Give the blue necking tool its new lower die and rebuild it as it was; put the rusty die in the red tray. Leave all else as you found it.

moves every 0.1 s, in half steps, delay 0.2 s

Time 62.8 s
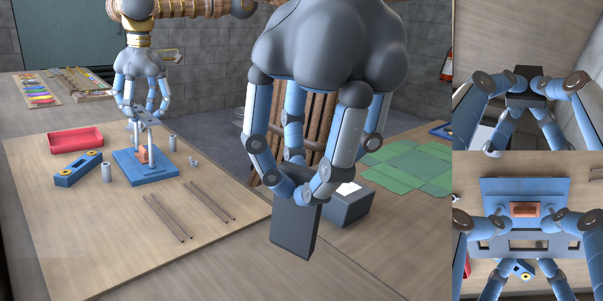C526 R449573463500600500479500402059t500460678i538497677m497538677r461503677e416514563 L525539322500600501599500515017t500519678i517503677m496482678r481496677e520485425

R583516442500496500500e548512418 Lt497483490
R584530444498496501500e549514425 Lt497484490
R580542448498496501500i488510495m511488495e553522427 Lt497484490
R576550450498496501500e555530433 Lt497484490
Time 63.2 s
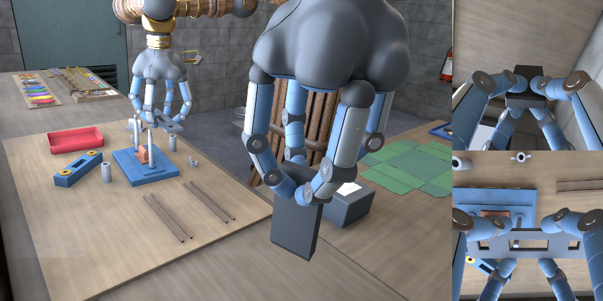C526 R468576448500600501482501402059t500460678i538498677m497539678r461503678e427514544 L525539322500600501599500515017t500519678i517503677m496482678r481496677e520485426

R571558452498496501500e553530443 Lt497484491
R566566457e555534446 Lt497484491
R559574460497498499500i487511495m512488495e553542453 Lt497484491
R548586469497496499500e548546465 Lt497484490
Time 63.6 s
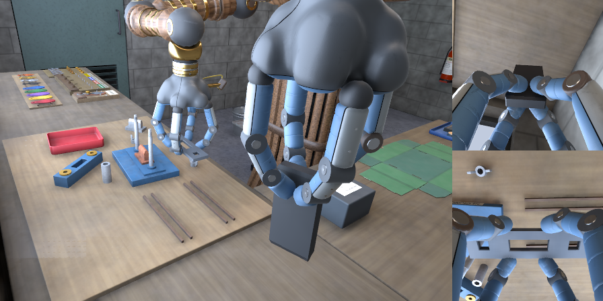C526 R482587438500600501484501401059t500460678i538498677m497539678r461503678e435518533 L525539322500600501599500515017t500519678i517503677m496482678r481496677e520485426

R533588481e539546475 Lt497484490
R516576492e525540488 Lt497484490
R503560501e514534498 Lt497484490
R498538505e509524500 Lt497484490
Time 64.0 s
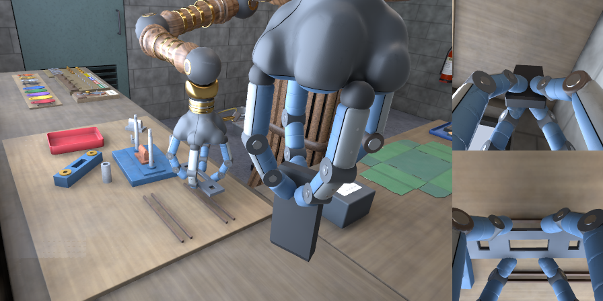C526 R492608431500600501486501401059t500460678i539498678m497539678r461503678e447529525 L525539322500600501599500515017t500519678i517503677m496482678r481496677e520485426

R498520505e506514499 Lt497484491
R500506504 Lt497484491
Lt497484491
Lt497484490
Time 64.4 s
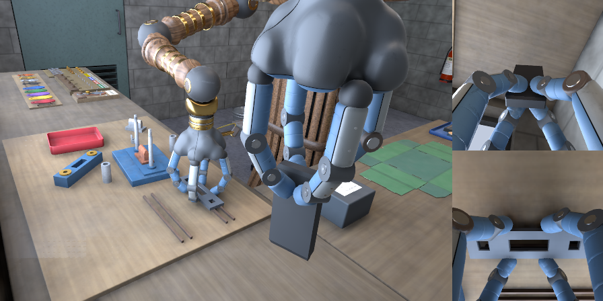C526 R492614431500600500486500401059t500460678i539498678m497539678r461503677e447532525 L525539322500600501599500515017t500519678i517503677m496482678r481496677e520484426

Lt497484490
R500502504t500507498i491504497m504492497r508496497 Lt497484490
R500500504t500502499i498502499m502498499r502498499 Lt497484490
Rt500499500i501500500m500501500r499500500 Lt497484491
Rt500498500i502501500m501501500r499499500 Lt497484491
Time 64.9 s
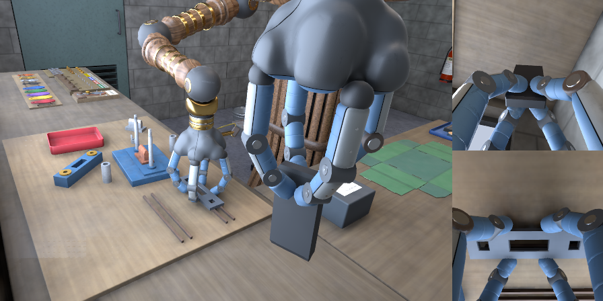C526 R492614431500600500486500401059t500460678i539498678m497539677r461504677e447532525 L525539322500600501599500515017t500519678i517503677m496482678r481496677e520485426

R502494504t500498500i502501500m501502500r498499500 Lt497484491
R502478504t500497500i503501500m501502500r498498500 Lt497484490
R501456502t500493500i508501500m502508500r492498500 Lt497484490
R500428504t500487501i514502501m502514501r486497501 Lt497484490
R499410507t500484501i518502501m502518501r482498501e492456493 Lt497484490
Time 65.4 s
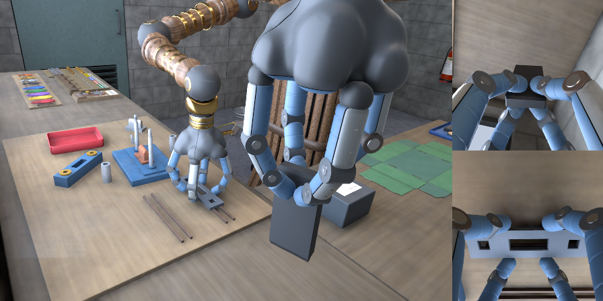C526 R492612431500600500486500401066t500456678i542498678m497542678r458503678e446530525 L525539322500600501599500515017t500519678i517503677m496482678r481496677e520485426

R488402512t500486500i516501501m501516501r484498501e483446501 Lt497484490
R474404521e476452511 Lt497484491
R455416536502502499500i505500500e467464524 Lt497484491
R440432547502504499500m501502500e457472540 Lt497484491
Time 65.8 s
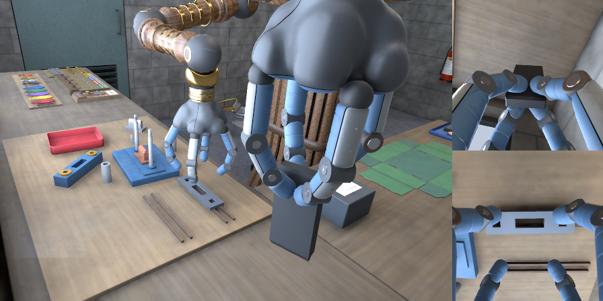C526 R490592432500600499486499401102t500439679i561500679m499560679r440500679e441520527 L525539322500600501599500515017t500519678i517503677m496482678r481496677e520485426

R428448555500504500500e452478548 Lt497484490
R422458560500504500500e450488558 Lt497484490
R419468564502504499500e451490562 Lt497484490
R419476564502504499500e456494562 Lt497484490
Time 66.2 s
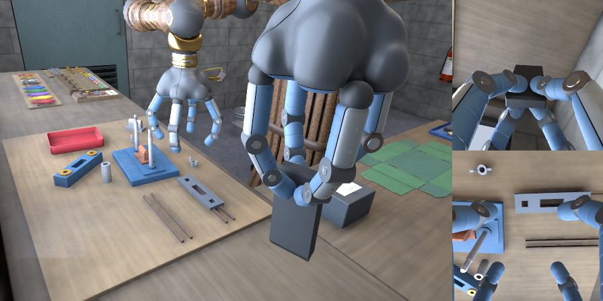C526 R476579442500600499484499401107t500437679i564500679m500563679r437500679e430515540 L525539322500600501599500515017t500519678i517503677m496482678r481496677e520485426

R419482564503504501500e459498565 Lt497484491
R421488563503504501500e462496566 Lt497484491
R427496556500504500500 Lt497484491
R440504547 Lt497484490
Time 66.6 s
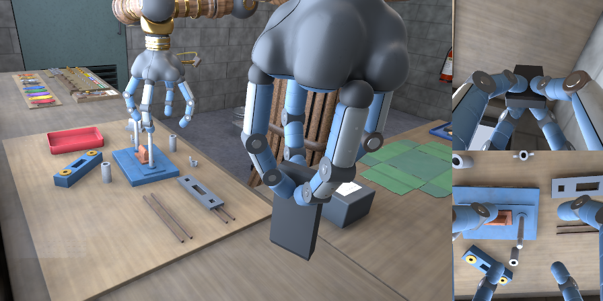C526 R458574456500600500481500402107t500437679i564500679m500563679r437500679e420513556 L525539322500600501599500515017t500519678i517503677m496482678r481496677e520485426

R467514528 Lt497484490
R490518511503502501500 Lt497484490
R499514503 Lt497484490
R501506502 Lt497484491
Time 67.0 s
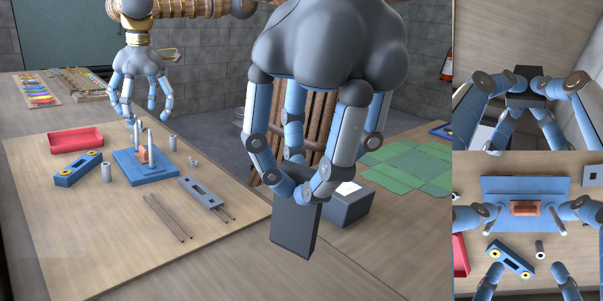C526 R447575464501600499479499402107t500437679i564500679m500563679r437500679e416515564 L525539322500600501599500515017t500519678i517503677m496482678r481496677e520485425

Lt497484491
Lt497484490
Lt497484490
Lt497484490
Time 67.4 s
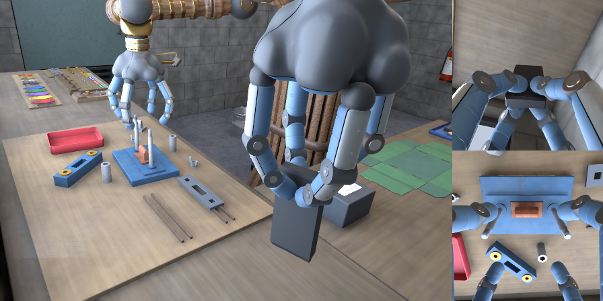C526 R447578464500600500478500402107t500437679i564500679m500563679r437500679e416516563 L525539322500600501599500515017t500519678i517503677m496482678r481496677e520485426

R502506504t500504500i496500500m500496500r504500500 Lt497484491
R502526504t500509500i490500500m500490500r509500500 Lt497484491
R500548504t500512500i488500500m500488500r512500500e503526503 Lt497484490
R501570506t500512500i488500500m500488500r512500500e504534505 Lt497484490
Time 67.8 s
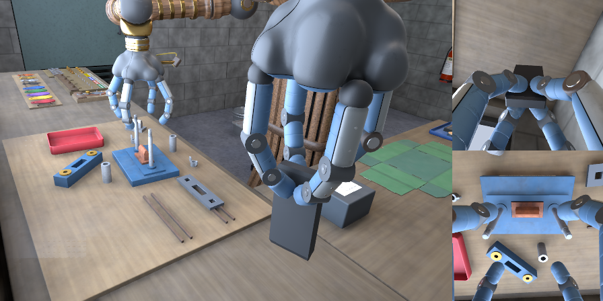C526 R447579464500600500478500402103t500439679i562500679m500562679r438500679e416518564 L525539322500600501599500515017t500519678i517503677m496482678r481496677e520485425

R501584506498498501500t500512500i487500500m500488500r512500500e507542501 Lt497484490
R502588504t500511500i488500500m500488500r512500500e510550502 Lt497484490
R499576503t500511500i487500500m500488500r512500500e511544499 Lt497484491
R500554504t500511500i487500500m500487500r512500500e508532498 Lt497484491
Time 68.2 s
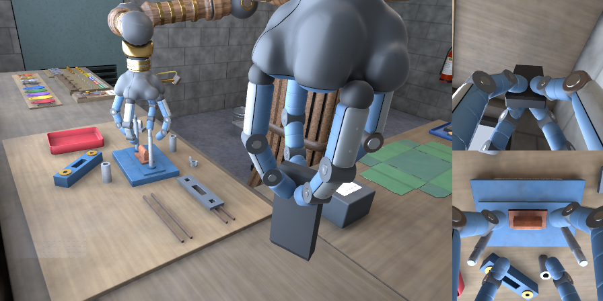C526 R447596464500600500479500402073t500454679i547500679m500547679r453500679e418526565 L525539322500600501599500515017t500519678i517503677m496482678r481496677e520485426

R502530504t500511500i487500500m500487500r512500500e505520497 Lt497484491
R502510504t500512500i487500500m500487500r513500500e504510498 Lt497484490
Rt500512500i487500499m500487499r513500499e503502497 Lt497484490
Rt500512500i487500499m500499499r513500499 Lt497484490
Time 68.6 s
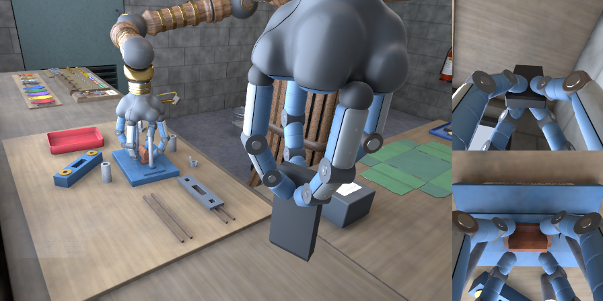C526 R447606464500600500479500402048t500466679i534500679m500534679r465500679e419530565 L525539322500600501599500515017t500519678i517503677m496482678r481496677e520485426

Rt500501500i496500500r513500500 Lt497484490
Rt500503498i495501497m502489496r503500498 Lt497484491
Rt500508495i488501493m501482494r509499493 Lt497484491
Rt500513493i482501489m500478490r514498489 Lt497484491
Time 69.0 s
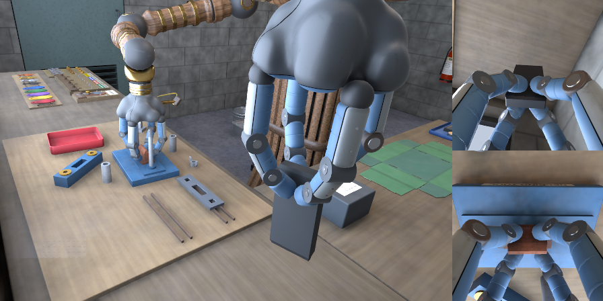C526 R447606464500600500479500402033t500477680i523499680m499529679r478501680e419530565 L525539322500600501599500515017t500519678i517503677m496482678r481496677e520485426

R499492503t500509495i487502493m501488494r511497493 Lt497484490
R499478503t500510494i488504493m504490494r511496494 Lt497484490
R499458503t500511494i488505493m505489494r512494493 Lt497484490
R500430504t500512493i486505492m506487493r514494492 Lt497484490
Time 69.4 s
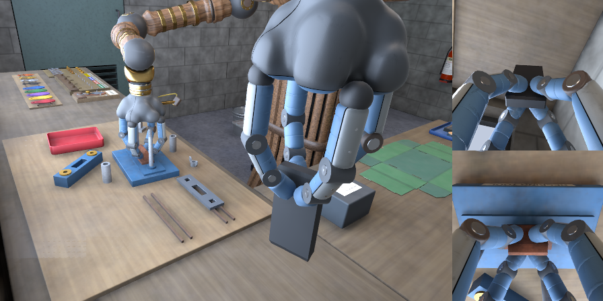C526 R447606464500600500479500402020t500478678i518497677m497519676r481503676e419530565 L525539322500600501599500515017t500519678i517503677m496482678r481496677e520485425

R502404504t500511494r514492492e492452493 Lt497484491
R502390504e493444490 Lt497484491
R500392504i487506493r513491492e496450491 Lt497484490
R493412508e496456495 Lt497484490
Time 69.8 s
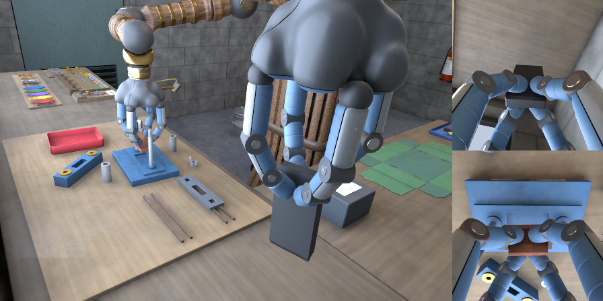C526 R447590464500600499479499402020t500479677i518497676m497518676r481503676e416521565 L525539322500600501599500515017t500519678i517503677m496482678r481496677e520485426

R474438514500498500500i487507493m507487493r513490492e493468508 Lt497484490
R446466527499494498500e487482528 Lt497484491
R421490539500492500500r513489492e483496545 Lt497484491
R409510546500490500500e484508551 Lt497484490
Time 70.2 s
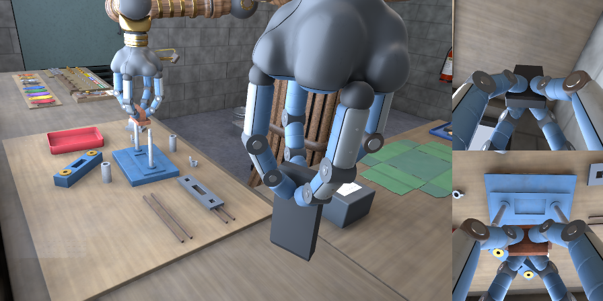C526 R443573466500600499481499402019t500479677i518497677m497518676r481503676e414513569 L525539322500600501599500515017t500519678i517503677m496482678r481496677e520485426

R405524548500490500500i487508493m508487493r513487492e487514548 Lt497484490
R404532546500492500500e490518544 Lt497484490
R408536544500492500500e491518544 Lt497484490
R410538544501490502500e494518536 Lt497484491
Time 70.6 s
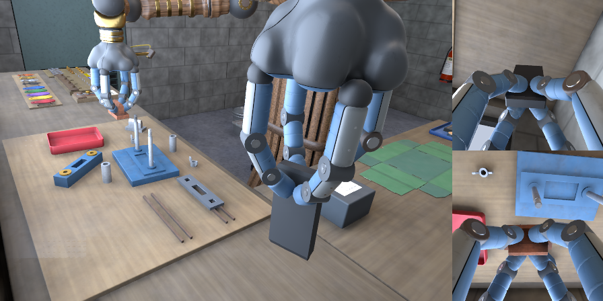C526 R423577476500600500488500401020t500479677i519497677m497518676r481502676e411516581 L525539322500600501599500515017t500519678i517503677m496482678r481496677e520485426

R411542545501490502500e496518535 Lt497484491
R410544544498490501500e497518532 Lt497484491
R412546543498492501500t499512493i487509492m509487492e499520527 Lt497484490
R417546540499492503500e501522517 Lt497484490
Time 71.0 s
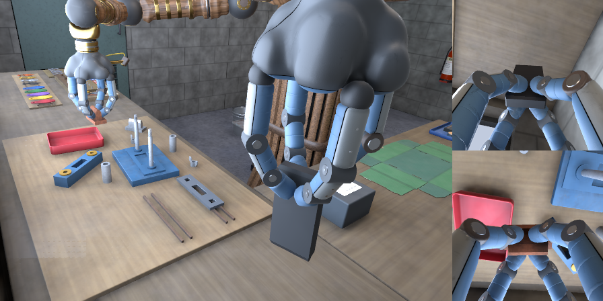C526 R402587485501600500495500400020t500479677i519497677m497518676r481502676e409519591 L525539322500600501599500515017t500519678i517503677m496482678r481496677e520485425

R429544537501492502500e502520510 Lt497484490
R454534525e503516501 Lt497484490
R477520513499498503500t499512493i487510493m510487492e503512497 Lt497484491
R492508506499498503500e502506490 Lt497484491
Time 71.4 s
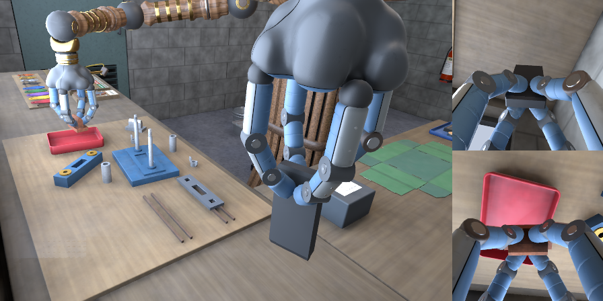C526 R385598493501600500501500400019t500479677i518497676m497518676r481502676e410524596 L525539322500600501599500515017t500519678i517503677m496482678r481496677e520485425

R498502505e502504490 Lt497484491
Rt499511494i487511493m511487492e501502488 Lt497484490
Lt497484490
Rt499511494 Lt497484490
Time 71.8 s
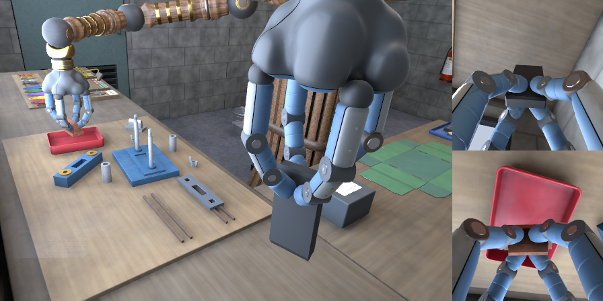C526 R383601494500600500503500400019t500479677i519497677m498518676r481502676e410524596 L525539322500600501599500515017t500519678i517503677m496482678r481496677e520485425

Rt499512494m511487492 Lt497484490
R502500504t499512494 Lt497484491
R502512504500502500500t499512493 Lt497484491
R502524504500504500500t499512493i487512493m512487492 Lt497484491
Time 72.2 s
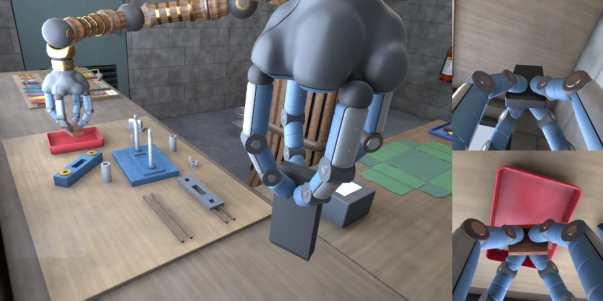C526 R383601494500600500502500400020t500479678i519497677m498518676r482502676e410525596 L525539322500600501599500515017t500518678i517503677m496482678r481496677e520485425

R502532504t499512493 Lt497484490
R500532504500502500500t499511493 Lt497484490
R502526504t499511493m512486491 Lt497484490
R502514504t499512493i487513492 Lt497484490
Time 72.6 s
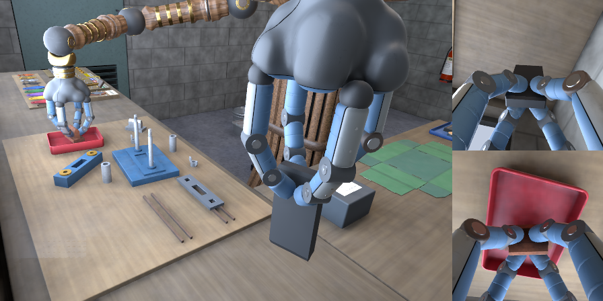C526 R383609494500600500500500400020t500479677i519497677m498518676r482502676e411529595 L525539322500600501599500515017t500519678i517503677m496482678r481496677e520485425

R502502504t499512493 Lt497484491
Rt499512494r512487493 Lt497484491
Rt499512494i487513493 Lt497484491
Rt499512494 Lt497484490
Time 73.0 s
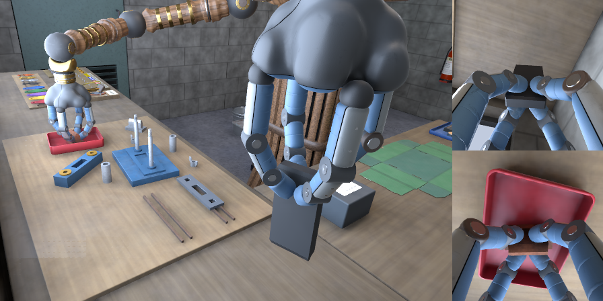C526 R383611494500600500500500400019t500479677i519497677m498518676r482502676e411530595 L525539322500600501599500515017t500519678i517503677m496482678r481496677e520485425

R502500504t499508496i492504496m504491495r508496496 Lt497484490
Rt500502499i498502499m502498499r502498499 Lt497484490
R502498504t500499500i501500500m500501500r499500500 Lt497484490
Rt500498500i502500500m501501500r499499500 Lt497484491
R501494502t500498500i502501500m501502500r498499500e499492489 Lt497484491
R501480502t500497500i503501500m501502500r498499500 Lt497484491
R503464505t500492500i509502501m502509501r492498501 Lt497484490
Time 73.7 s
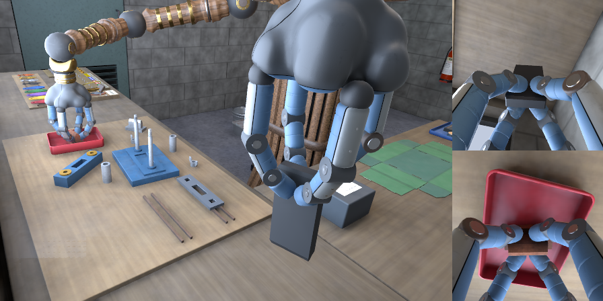C526 R383610494500600500500500400024t500477678i521496677m497520677r479504676e411529595 L525539322500600501599500515017t500519678i517503677m496482678r481496677e520485425

R507456510500498500500t500485500i518503501m502515501r485498501 Lt497484490
R515458519500494500500t500482501i521503501m502520502r480498502 Lt497484490
R535470537500486500500t500484501i519502501m501520502r480498502 Lt497484490
R553484553500480500500e497496550 Lt497484491
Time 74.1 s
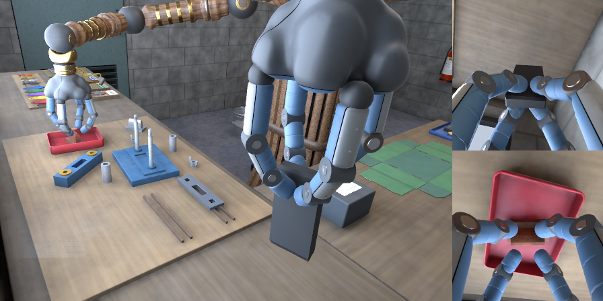C526 R385602496500600500502500400052t500462678i536499678m499534678r466501677e410526598 L525539322500600501599500515017t500518678i517503677m496482678r481496677e520485425

R565492565500476500500e499500564 Lt497484491
R570494571499474498500r497500500e501504565 Lt497484490
R573496572501474497500e504506562 Lt497484490
R572498570501474497500e506504557 Lt497484490
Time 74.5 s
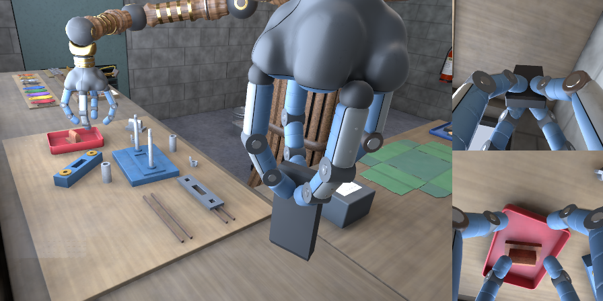C526 R398600508499600499520500402075t500453679i547500679m500547679r453500679e410525613 L525539322500600501599500515017t500519678i517503677m496482678r481496677e520485425

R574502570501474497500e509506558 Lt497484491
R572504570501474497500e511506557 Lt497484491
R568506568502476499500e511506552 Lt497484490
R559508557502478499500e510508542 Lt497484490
